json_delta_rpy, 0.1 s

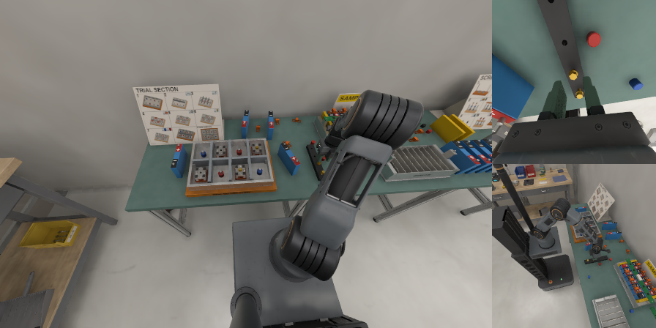R 447 -250 88, 0 0 -100, -9 -100 0, 30. Base. Head -5 56. Camera 11 160 718, 56 -5 -83, -9 -100 0

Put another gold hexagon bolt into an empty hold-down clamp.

{"arm": {"position": {"x": -0.8, "y": 1.2, "z": -6.1}, "rotation": {"roll": 0.0, "pitch": 0.0, "yaw": 1.5}}}
